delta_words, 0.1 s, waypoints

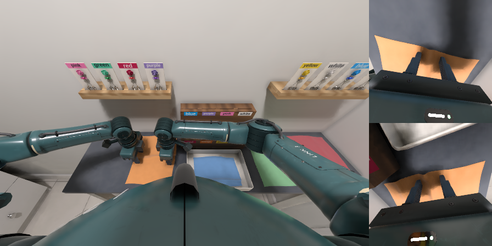R -67 530 265, 0 100 0, -7 0 -100, 44. L -213 530 272, 1 100 1, 5 -1 100, 45. Base. Head 0 48. Camera 544, 0 74 67, 100 0 0

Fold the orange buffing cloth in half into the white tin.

R right 1 down 4 tipaway 0 close 7 L down 4 near 1 tipaway 0 close 8 B500500500 E500499
